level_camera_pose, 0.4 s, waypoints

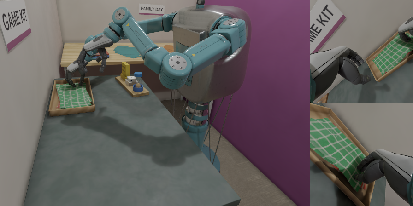R -379 401 925, -1 100 3, -88 0 -47, 17, tips 15 31 124, 21 63 126, 4 63 125. L -227 248 731, -9 100 -4, 93 9 36, 45, tips 15 -16 124, 21 -77 126, 4 -77 125. Base. Camera 425, 3 46 89, 100 -7 0
R405600481499600503412500453017t500500500i500500500m500500500 L443562433491600496593509536045t500500500i500500500m500500500 B500500500

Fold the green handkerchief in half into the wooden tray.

R404600482499600503414500449016i500500499m500501500 L443562433491600496593509536046m500500499
